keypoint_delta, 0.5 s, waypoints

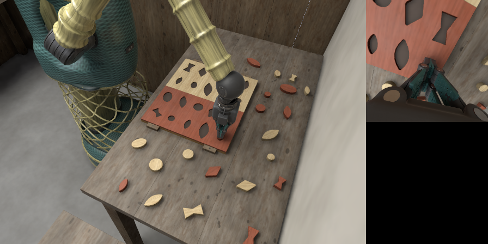R 144 799 599, 0 100 1, 94 0 -33, 0. Base. Camera 852, 0 78 62, 100 0 0

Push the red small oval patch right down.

R500510500 B500500500
